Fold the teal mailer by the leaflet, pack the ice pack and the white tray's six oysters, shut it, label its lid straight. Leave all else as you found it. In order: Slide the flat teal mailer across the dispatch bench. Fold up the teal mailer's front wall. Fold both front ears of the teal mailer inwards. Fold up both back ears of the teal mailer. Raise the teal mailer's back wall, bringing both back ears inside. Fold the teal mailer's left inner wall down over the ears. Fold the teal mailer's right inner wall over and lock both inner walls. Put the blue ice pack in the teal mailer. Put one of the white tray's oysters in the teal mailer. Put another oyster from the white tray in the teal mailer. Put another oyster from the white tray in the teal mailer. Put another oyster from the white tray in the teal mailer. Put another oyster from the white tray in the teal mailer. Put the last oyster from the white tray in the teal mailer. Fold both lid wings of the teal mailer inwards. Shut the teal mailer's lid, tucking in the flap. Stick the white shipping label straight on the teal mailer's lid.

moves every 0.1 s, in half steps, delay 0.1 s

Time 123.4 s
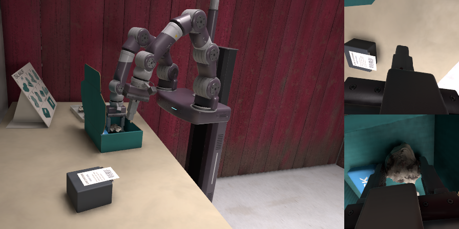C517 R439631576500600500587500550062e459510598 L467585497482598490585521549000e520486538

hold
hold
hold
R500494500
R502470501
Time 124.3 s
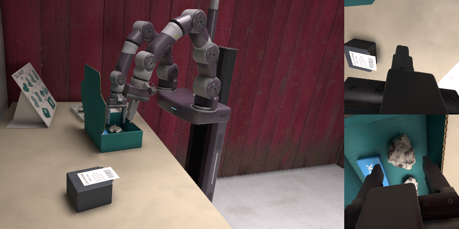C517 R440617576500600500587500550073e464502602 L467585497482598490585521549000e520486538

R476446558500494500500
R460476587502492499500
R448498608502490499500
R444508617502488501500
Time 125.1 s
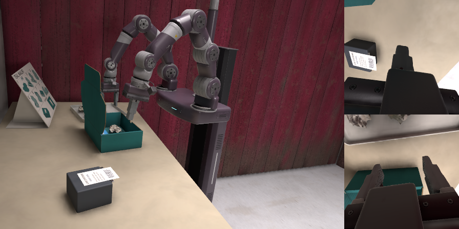C517 R421610615501600499579500561073e458494626 L467585497482598490585521549000e520486538

R458530588503492503500
R473546555
R486554527502498501500
R495536511
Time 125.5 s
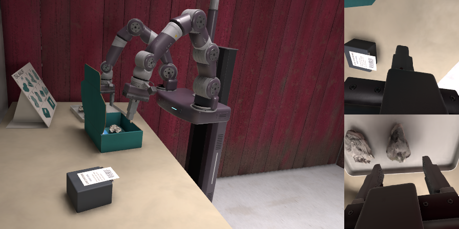C517 R413618630501600499576500565073e449499635 L467585497482598490585521549000e520486538

hold
hold
hold
hold
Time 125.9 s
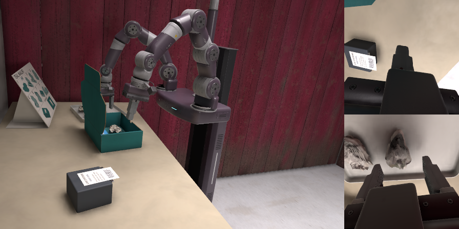C517 R412621631501600500576500565073e446502636 L467585497482598490585521549000e520486538

hold
R492522506500510500500
R487542511499520502500
R490548508499516502500
R497542503
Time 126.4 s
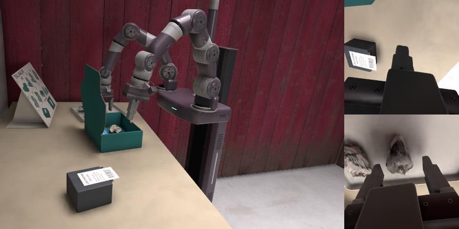C517 R411626632500600500580500560073e443506636 L467585497482598490585521549000e520486538

R502524501
R504506501
hold
R502498501500500500492
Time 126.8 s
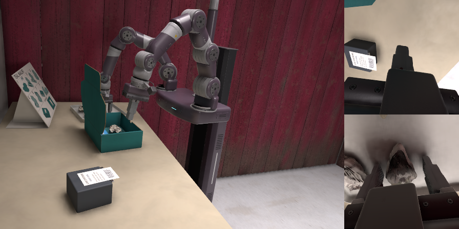C517 R410632633500600500582500558073e439511636 L467585497482598490585521549000e520486538

hold
R500498500500500500492
R502498501500500500492
R502498501500500500492
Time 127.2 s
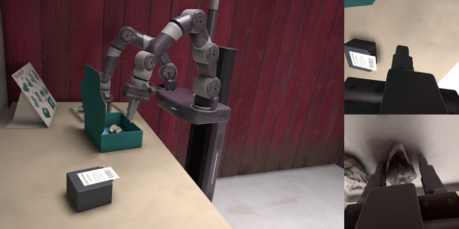C517 R410632633500600500582500558060e439511636 L467585497482598490585521549000e520486538

R502498501500500500492
hold
R502498501500500500492
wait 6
R502498499
hold
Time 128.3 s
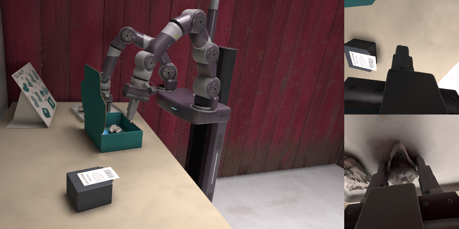C517 R410632633500600500582500557053e439511636 L467585497482598490585521549000e520486538

hold
hold
R502466501
R504432499499498502500
R510412486499492502500
